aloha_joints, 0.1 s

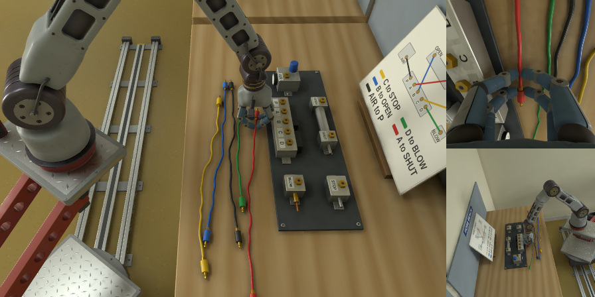R joints 40 36 113 -1 25 -157, 680 -349 27, 8 -7 -99, -46 88 -10, 1, tips 19 -9 143, 18 8 142, -18 12 143, -18 -12 143. Torso joints 432. Base. Camera 18 -694 828, 51 36 -78, 58 -82 0
[0.704, 0.634, 1.972, -0.013, 0.430, -2.746, 0.01, 0.019, -0.009, 0.143, 0.018, 0.008, 0.142, -0.018, 0.012, 0.143, -0.018, -0.012, 0.143, 0.432, 0.000, 0.000, 0.000]

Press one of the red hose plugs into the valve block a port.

[0.640, 0.596, 1.931, -0.272, 0.552, -2.603, 0.00, 0.019, 0.019, 0.124, 0.018, -0.031, 0.111, -0.018, -0.032, 0.111, -0.018, 0.031, 0.110, 0.432, 0.000, 0.000, 0.000]
